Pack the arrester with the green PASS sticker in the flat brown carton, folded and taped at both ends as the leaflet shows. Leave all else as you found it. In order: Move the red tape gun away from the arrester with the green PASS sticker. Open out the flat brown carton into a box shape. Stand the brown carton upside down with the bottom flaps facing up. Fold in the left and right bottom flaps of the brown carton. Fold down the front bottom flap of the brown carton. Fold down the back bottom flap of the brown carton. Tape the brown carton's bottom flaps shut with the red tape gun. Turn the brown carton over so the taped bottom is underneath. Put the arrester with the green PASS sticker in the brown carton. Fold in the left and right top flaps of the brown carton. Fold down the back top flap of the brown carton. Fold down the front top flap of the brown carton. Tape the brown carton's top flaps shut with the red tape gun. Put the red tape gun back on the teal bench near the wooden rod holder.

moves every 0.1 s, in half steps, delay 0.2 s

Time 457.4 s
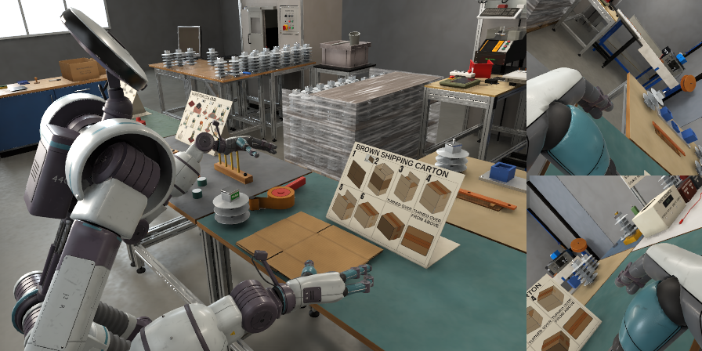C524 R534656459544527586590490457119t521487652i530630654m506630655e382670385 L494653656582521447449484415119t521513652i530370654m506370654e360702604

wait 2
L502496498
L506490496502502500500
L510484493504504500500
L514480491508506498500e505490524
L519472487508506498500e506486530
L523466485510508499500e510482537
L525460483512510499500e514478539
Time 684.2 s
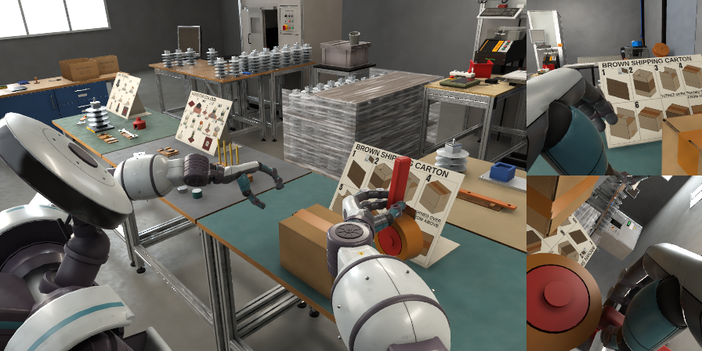C524 R563612461588499548452501588017t522540653i533577654m509576653e534606298 L495652559564575483434543439070t521488653i529397654m506397654e328638553

R445462591500504494500 L422432530511496523500
R443470593498504494500 L419432524513494525500
R445470593498502494500e522454617 L419432524513494525500
R445468593500502494500e514450617 L421432526515494527500
R445470591500502494500e506450616 L423432526515496527500
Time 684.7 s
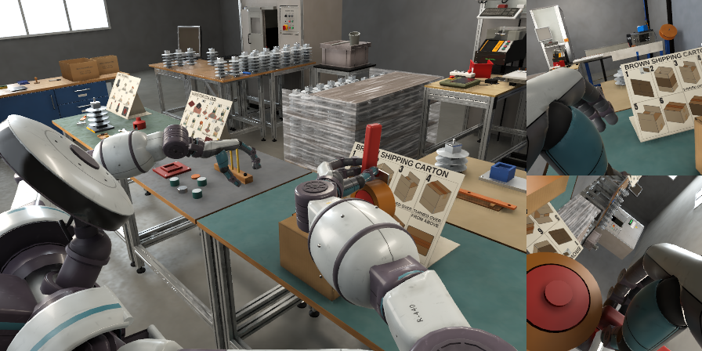C524 R552600482589497546454503589017t522540653i533577654m509576653e542594323 L476636569552585492430538439070t521488653i529397654m506397654e317627550

R445470591498504494500e500452618 L421432524513496527500
R448470585498504494500e500472610 L425438522513496525500
R465478556 L451458516509496516500
R487492521500500498500
hold
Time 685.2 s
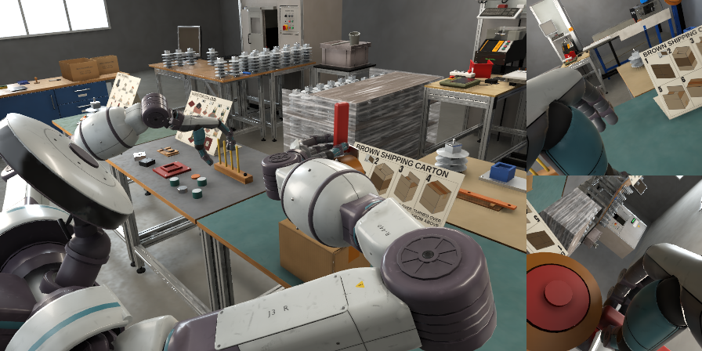C524 R539592504590493543457506590017t522540653i533577654m509576653e544583353 L456620576533594504425529440070t521488653i529397654m506397654e312621547

hold
R500498498
B503502505
B511506516
B522513532
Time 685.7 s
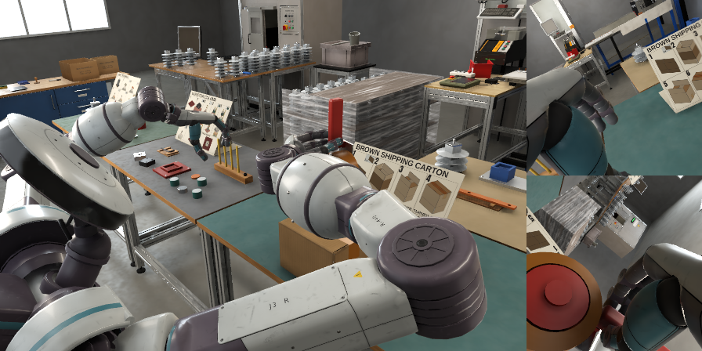C524 R538592507590492543457506590017t522540653i533577654m509576653e544583356 L454618577530595506425528440070t521488653i529397654m506397654e312621547

B533519548
B542525561
B548530571
B550532575
B549531574
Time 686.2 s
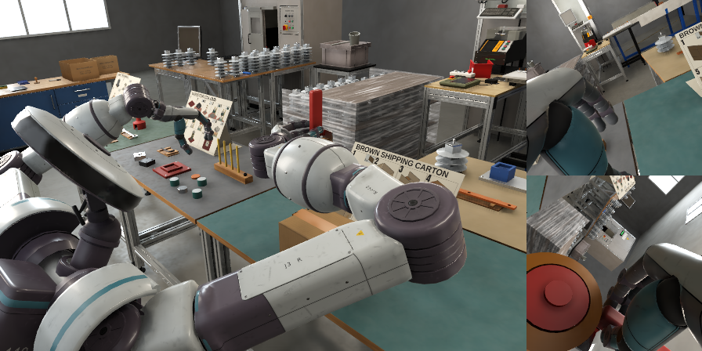C524 R526592538584492554446506584017t522540653i533577654m509576653e551583389 L434618597529595510433528432070t521488653i529397654m506397654e298621551

B546528568
L498496494 B540524559
B531519546
L500496494500500500500 B519512530
Rt499523492m499493497 B508505513
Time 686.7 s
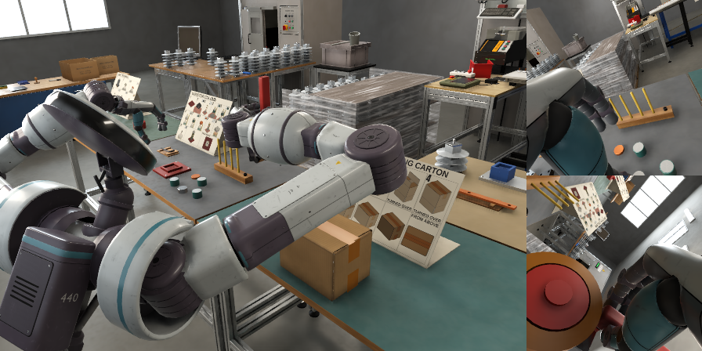C524 R492592597569492572428506569017t522540653i533577654m509576653e552583458 L388618632526595516451528417070t521488653i529397654m506397654e267621553

hold
R505494488
hold
hold
hold
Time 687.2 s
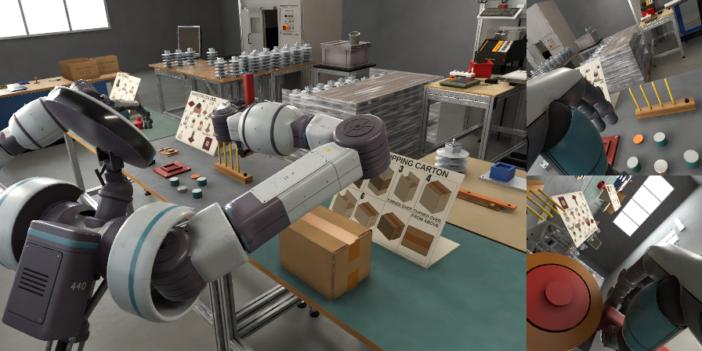C524 R482591607565492576424506565017t521540653i533577654m509577653e550583472 L377617636525595518456528415070t521488653i529397654m506397654e260621552

hold
hold
hold
hold
R500506500
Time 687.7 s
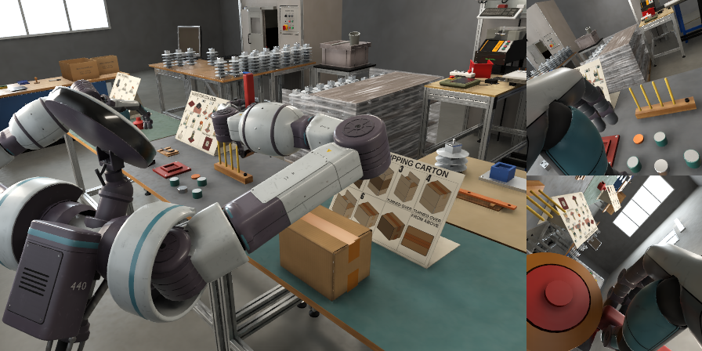C524 R482592607564492576424506565017t521540653i533577654m509577653e550583472 L377618637525595518456528415070t521488653i529397654m506397654e260621552

R500542500
R502584498e511552515
R504610498e513564517
R504612500e511568519
R502612498e509566516
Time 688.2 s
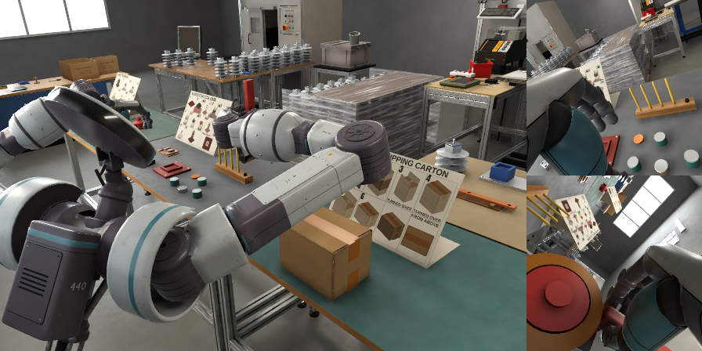C524 R482600607564492576424506565017t521540653i533577654m509577653e551589473 L377618637525595518456528415070t521488653i529397654m506397654e260621552

R500612498e507568516 Le502504500
R502610498e507570514 Le500504500
R506604502498500500500e503564514
R523584521485500511500e504532504 Le498496496
R542556542471500525500e502496494
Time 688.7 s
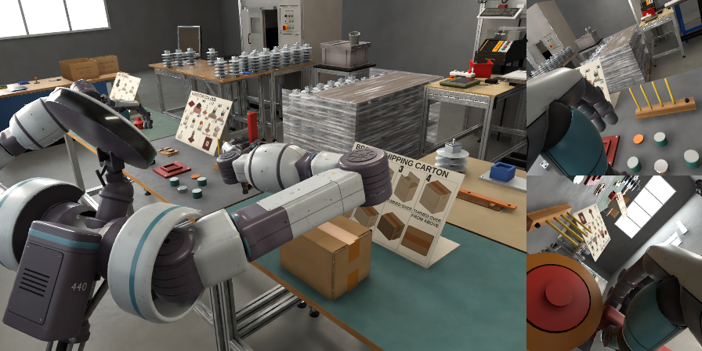C524 R483628607564492576424506565017t521540653i533577654m509577653e554606477 L377618637525595518456528415070t521488653i529397654m506397654e260621552

R555532557464500532500e501468490
R555540555462500534500e496464498 Le500500500
R555530557462500536500e490450501
R553524557462500536500e486442507
R551516557462500536500e477430515
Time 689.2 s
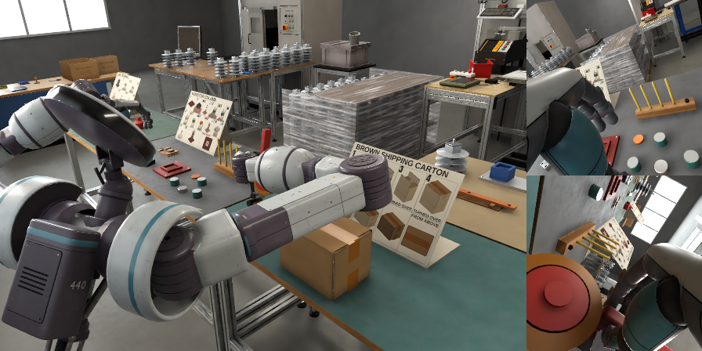C524 R493645617564520574423505564017t521540653i533577654m509577653e554607478 L377617637525595518456528415070t521488653i529397654m506397654e260620552

R548526548462500534500e469428524
R538524540468500530500e461418528
R532524532473500525500e456422532
R527522527477500523500e462444530
R527526525477500523500m500493498e476486531
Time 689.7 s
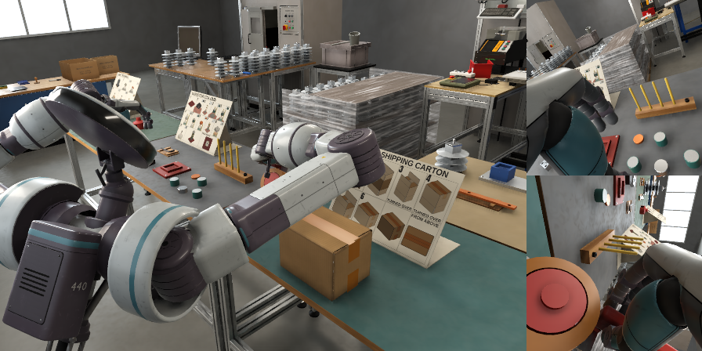C524 R505654629552559562422502563017t521540653i533577654m509576653e548591482 L377618637525595518456528415070t521488653i529397654m506397654e260621552

R525532525477502523500e492530530
R525538525475502523500
R525546527471500527500
R525554529466500530500
R525568527464500534500
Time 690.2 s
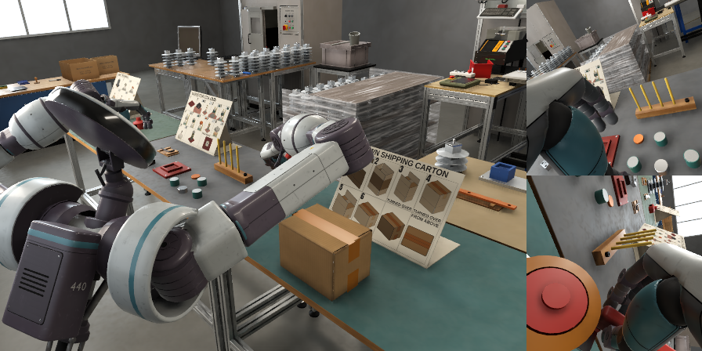C524 R511663635539579548423500563017t521540653i533577654m509577653e543591490 L377618637525595518456528415070t521488653i529397654m506397654e260621552

R523574525464500534500e466592568
R519578521464500534500e454586570
R513580517464500532500e440582575
R507562510473500525500e445562563
R502530504485500511500e468528530
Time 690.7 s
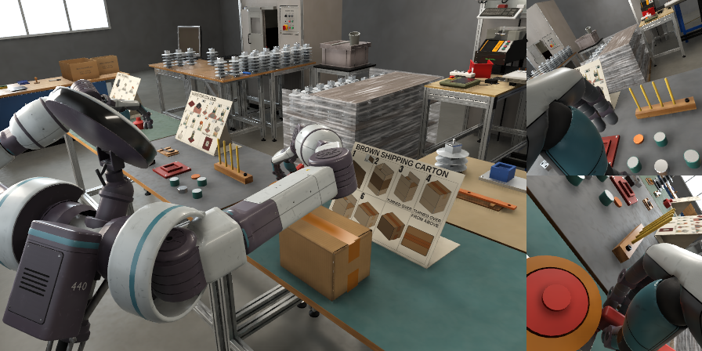C524 R516680641513597521423496563017t521540653i533577654m509577653e537614505 L377618637525595518456528415070t521488653i529397654m506397654e260621552

R500502500e490500509
hold
hold
hold
hold
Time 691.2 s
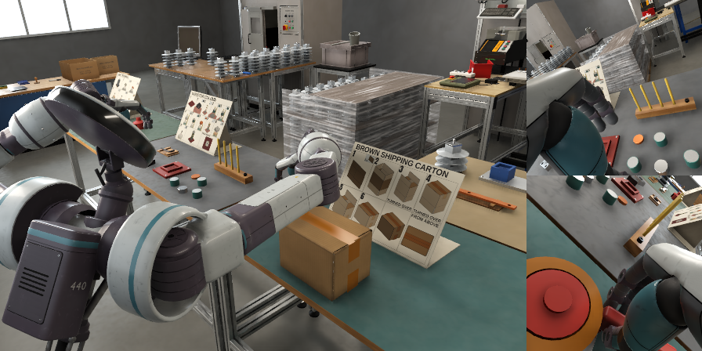C524 R516688642502600509423496564017t520540653i533577654m509577654e530622513 L377618637525595518456528415070t521488653i529397654m506397654e260621552

R502500500
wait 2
Rt503521493
Rt501510497i499494498m500496499
R502498500t499500500i500501500m500499500
R502494500t500499500m500501500
R500484498i500501500
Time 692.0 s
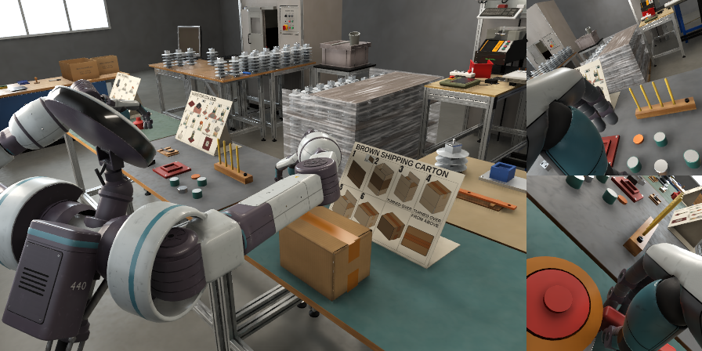C524 R516688642502600509423496564018t520539653i533577654m509578654e530622513 L377618637525595518456528415070t521488653i529397654m506397654e260621552

R500444498t500500499m500501500
R498404492502504502500t500499500i500501500m500502500e515444483
R498384470504512502500t500494500i500505500m500505500
R495396444504522504500t501491500i500509500m500509500
R496410420506530508500t501489500i500511500m500511500e580424390
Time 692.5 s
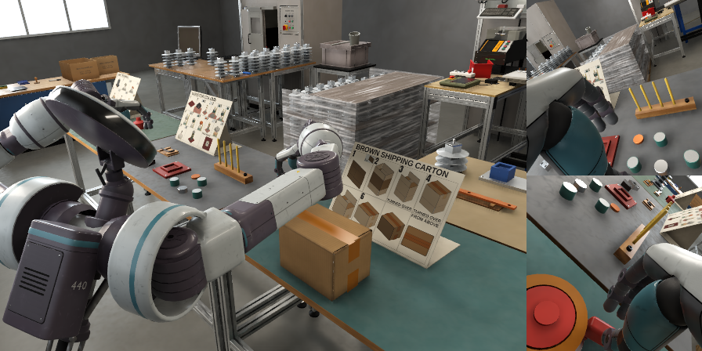C524 R516676641502600510424495565022t520537653i533579655m509580654e531617511 L377618637525595518456527415070t521488653i529397654m506397654e260621552

R495420408505536510500t501489500i500511500m500511500
R493428400507538510500t501489500i500511500m500511500
R489428399507540510500t501489500i500511500m500511500e551420368
R489430399507538510500t500490500i500509500m500509500
R489428399507538510500m500504500e532444377
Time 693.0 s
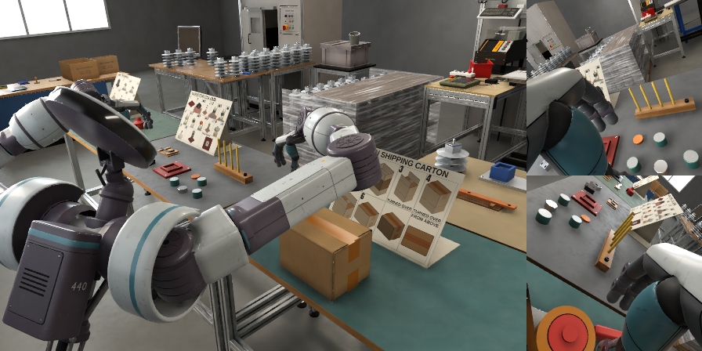C524 R515654620500599515446487583056t521521653i533596655m509597654e548597484 L377618637525595518456528415070t521488653i529397654m506397654e260621552

R491432397505538510500e534480384
R493436406505538510500e533508396
R495458440504524508500e521514435
R497482478
R500500502
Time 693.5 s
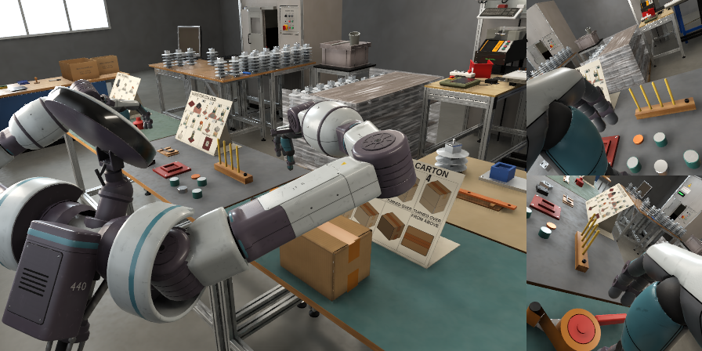C524 R512636595498597523479477595070t521513653i533603655m510603654e558587451 L377618636525595518456528415070t521488653i529397654m506397654e260621552

R500504506498500500500
hold
hold
hold
hold
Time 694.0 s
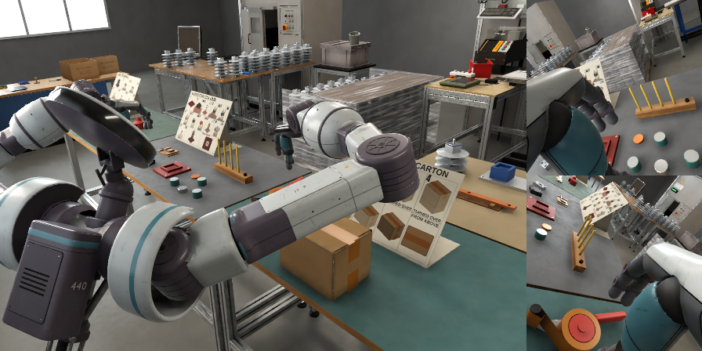C524 R512636595498598522479478595070t521513653i533603655m510603654e558588451 L377618637525595518456527415070t521488653i529397654m506397654e260621552

hold
hold
hold
hold
hold
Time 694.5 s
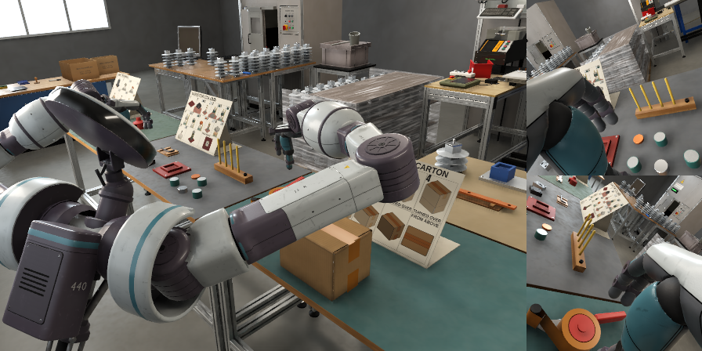C524 R512636595498598522479478595070t521513653i533603655m510603654e558588451 L377618637525595518456528415070t521488653i529397654m506397654e260621552

hold
hold
hold
hold
hold
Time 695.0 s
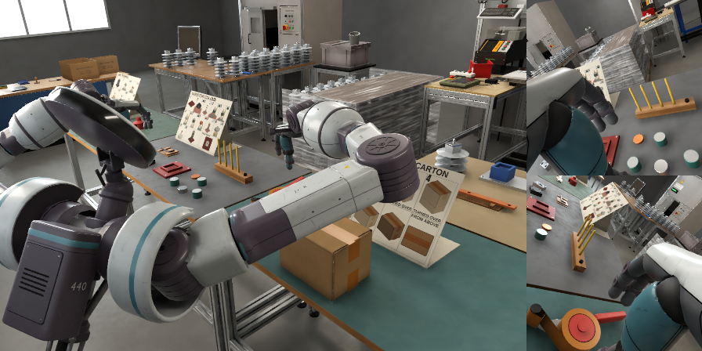C524 R512636595498598522479478595070t521513653i533603655m510603654e558588451 L377618637525595518456528415070t521488653i529397654m506397654e260621552

done
